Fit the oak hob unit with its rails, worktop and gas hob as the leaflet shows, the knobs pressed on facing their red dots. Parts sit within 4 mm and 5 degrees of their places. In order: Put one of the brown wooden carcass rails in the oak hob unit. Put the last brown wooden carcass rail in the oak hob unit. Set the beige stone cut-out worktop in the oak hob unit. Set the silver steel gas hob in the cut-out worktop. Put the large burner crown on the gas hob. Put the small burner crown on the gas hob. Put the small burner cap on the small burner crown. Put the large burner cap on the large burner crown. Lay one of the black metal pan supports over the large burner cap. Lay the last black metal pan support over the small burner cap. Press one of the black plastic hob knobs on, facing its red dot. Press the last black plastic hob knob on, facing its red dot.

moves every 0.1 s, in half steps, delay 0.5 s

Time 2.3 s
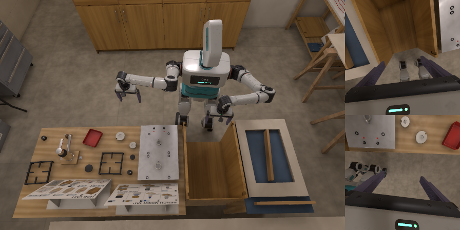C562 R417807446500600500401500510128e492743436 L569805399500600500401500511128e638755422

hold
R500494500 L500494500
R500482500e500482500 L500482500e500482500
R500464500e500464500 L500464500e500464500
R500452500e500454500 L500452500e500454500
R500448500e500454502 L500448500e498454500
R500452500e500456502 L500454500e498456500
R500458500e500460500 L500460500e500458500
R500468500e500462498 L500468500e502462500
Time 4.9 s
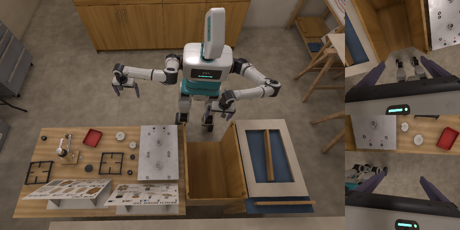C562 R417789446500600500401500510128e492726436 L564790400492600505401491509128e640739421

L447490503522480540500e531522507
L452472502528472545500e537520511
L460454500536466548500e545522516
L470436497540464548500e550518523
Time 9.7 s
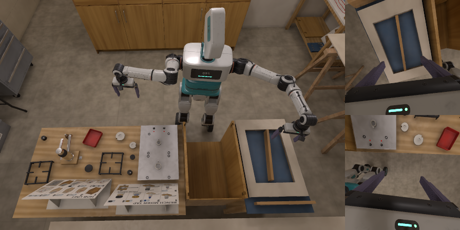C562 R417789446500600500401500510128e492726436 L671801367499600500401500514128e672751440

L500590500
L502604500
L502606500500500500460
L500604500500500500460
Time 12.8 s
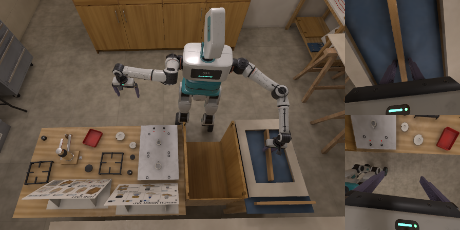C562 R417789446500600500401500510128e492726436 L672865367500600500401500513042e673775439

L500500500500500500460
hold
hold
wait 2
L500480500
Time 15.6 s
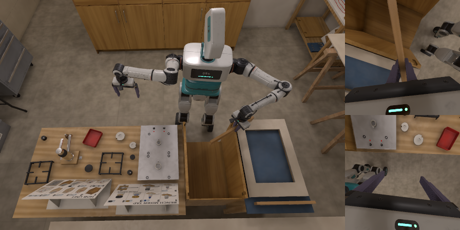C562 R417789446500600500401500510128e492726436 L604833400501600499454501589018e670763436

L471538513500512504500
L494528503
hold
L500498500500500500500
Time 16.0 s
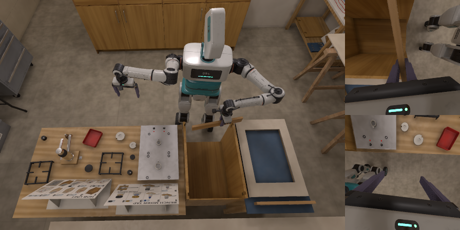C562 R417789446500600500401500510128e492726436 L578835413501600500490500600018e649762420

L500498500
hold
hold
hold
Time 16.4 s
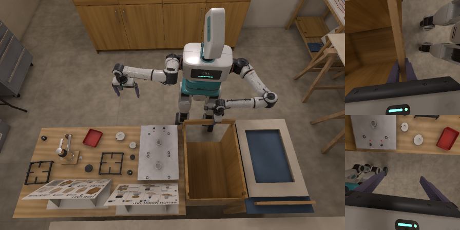C562 R417789446500600500401500510128e492726436 L571841416500600500499500600018e646765419

L504506498
L506514499
L504518498
L500518498
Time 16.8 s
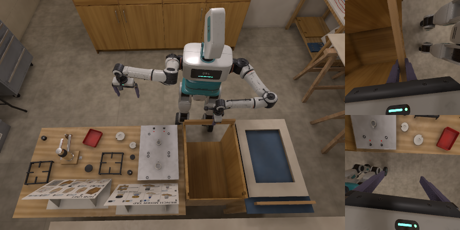C562 R417789446500600500401500510128e492726436 L571841416500600500499500600018e646765419

L498516500e498500498
L498512500
L500504500
hold
hold
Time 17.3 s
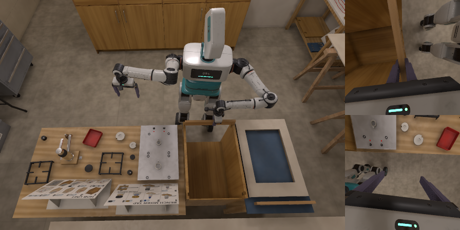C562 R417789446500600500401500510128e492726436 L572844416500600500499500600018e647767419

hold
hold
L500504500
L500512500
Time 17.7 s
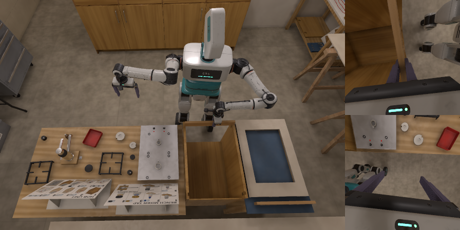C562 R417789446500600500401500510128e492726436 L572847416500600500499500600018e646767419

L500528500
L500540500
L502544500
L500540500
L500530500
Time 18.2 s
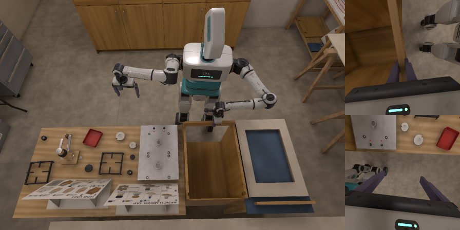C562 R417789446500600500401500510128e492726436 L572848416500600500499500600018e646768419

L500518500
L500508500
hold
hold
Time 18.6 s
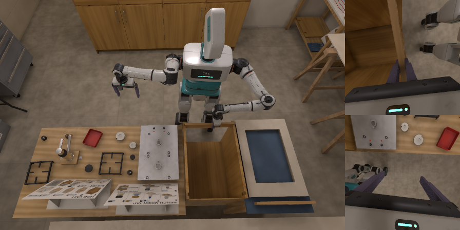C562 R417789446500600500401500510128e492726436 L572856416500600500499500600018e646772419

L502502500500500500513
hold
hold
hold
L500498500
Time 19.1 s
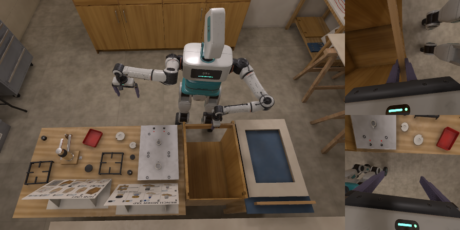C562 R417789446500600500401500510128e492726436 L572860416500600500499500600018e645774419

L498482500
L498460500
L500436500
L506418499
Re500498500 L529418489e531452515
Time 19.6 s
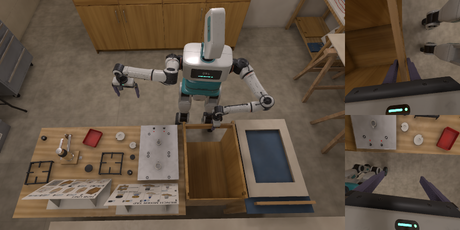C562 R417789446500600500401500510128e492726436 L572860416500600500499500600031e646775419

L558430479
L585444470
L598452465
L600456463
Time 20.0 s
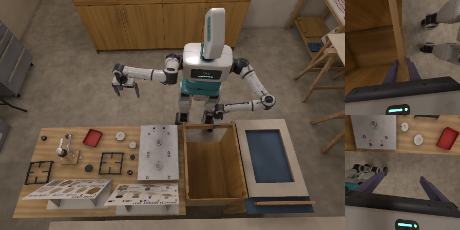C562 R417789446500600500401500510128e492726436 L572852416500600500499500600031e647771419

L596458465
L579468473
L554478481e523488528
L527490488
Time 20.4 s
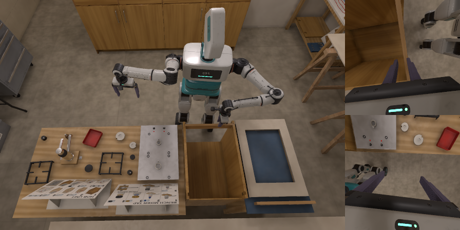C562 R417789446500600500401500510128e492726436 L584836411499600500499500600031e658762426

hold
L500500500
hold
hold
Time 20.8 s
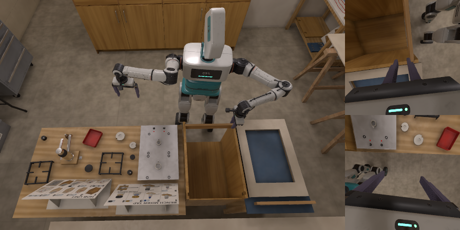C562 R417789446500600500401500510128e492726436 L605827404499600500499500600031e673760439

hold
R496502502502500502500
R492504503
R486504505502500504500
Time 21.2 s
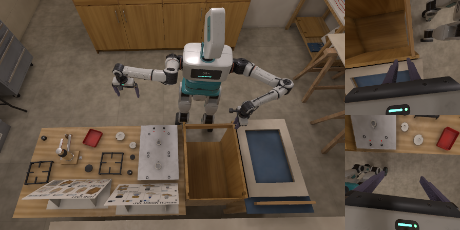C562 R417789446500600500401500510128e492726436 L607826403500600500499500600031e673759440

R481506506503502506500
R477508510505502509500e498504498
R473508512505500511500e498502498
R469508513507500513500e496504498
R462510515509502515500e496508496
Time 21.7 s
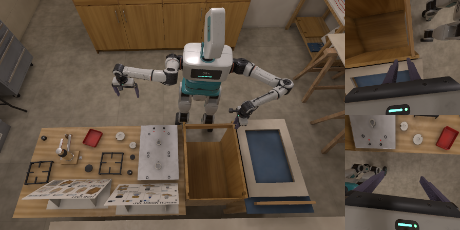C562 R416790447499600501401499510128e491726436 L607826403500600500499500600031e673759440

R459510514509502515500e494510495
R456508516508502517500e495512493
R452506520510500519500e495512493
R448504521510500521500e493512493
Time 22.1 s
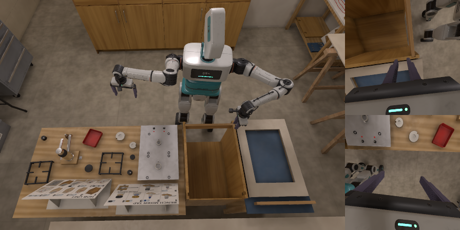C562 R411791449492600504401491511128e491728435 L607826403500600500499500600031e673759440

R442504521512500521500e493514493
R440502522512500523500e491516493
R437498524514500525500e493516493
R435494526514498527500e493516493
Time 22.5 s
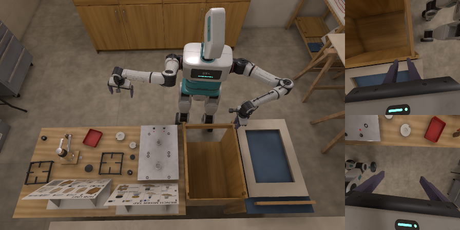C562 R401794452480597512403479511128e489730434 L607826403500600500499500600031e673759440

R433492524513498529500e493518493
R431488524515498530500e491522491
R430482522517496532500e489522491
R430478522517494532500e491520493
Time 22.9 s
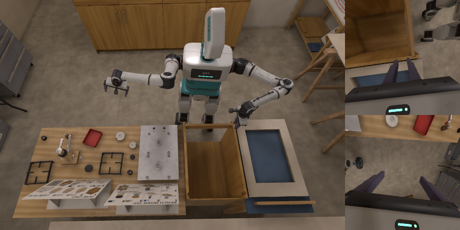C562 R390794457467592519407465509128e487732433 L607826403500600500499500600031e673759440

R430472520517494534500e489524493
R430468516517492536500e489524493
R433462512517490536500e489524493
R435458508519490536500e491526493
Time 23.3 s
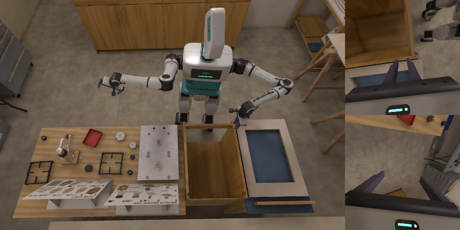C562 R374792463446579529418443501128e484737431 L607826403500600500499500600031e673759440

R438452500519488538500e486526495
R442450495518486540500e488526495
R449446489518486540500e488528495
R454444482520484540500
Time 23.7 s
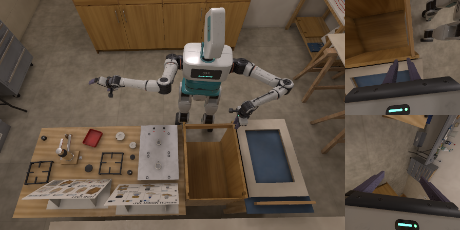C562 R358786467426558534435425489128e481742430 L607826403500600500499500600031e673759440

R458442474520480540500
R467442467521478538500
R475442462521476538500
R484446456524476540500
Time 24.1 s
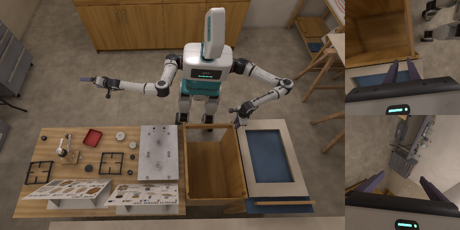C562 R346776467412534534457414474128e479747429 L607826403500600500499500600031e673759440

R491448451528474541500e480546500
R497452447532474541500e469548505
R503458450540474542500e461556510
R504466454556478545500e450578519
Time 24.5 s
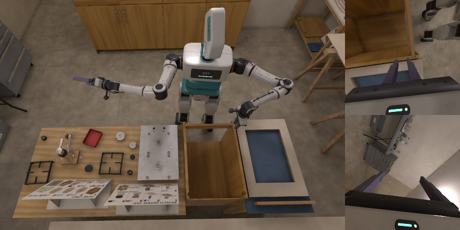C562 R337764462403502524488411457128e475753428 L607826403500600500499500600031e673759440

R503478464570486549500e439596532
R502484478576494549500e433600546 L500500500
R501492488580502550500e432594558
R501498488580506550500
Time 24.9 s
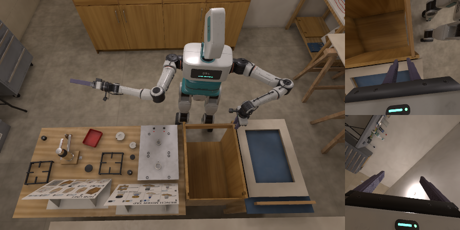C562 R335751450406466498528427438128e468765429 L607826403500600500499500600031e673759440

R503504486580506552500
R508512481580504552500
R514520477579502554500e445558593
R521530474579498556500e446548601
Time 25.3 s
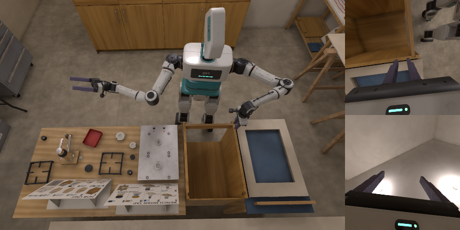C562 R335747444421446470550473418128e458781435 L607826403500600500499500600031e673759440

R525540474579494556500e448532604
R528548477579488556500e452516602
R532558477581484556500e452500602
R540570476587476560500e454482602
